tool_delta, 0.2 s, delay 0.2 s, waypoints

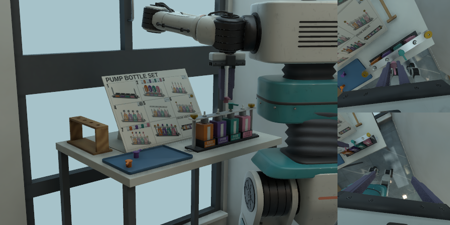R 575 44 1566, 0 100 0, 99 0 12, 128. L 217 279 1611, 0 100 -1, 97 1 25, 22. Base. Camera 465, 0 21 98, 100 0 0

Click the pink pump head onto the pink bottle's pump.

R500500500500500500500 L537593493499502457478 B500500500
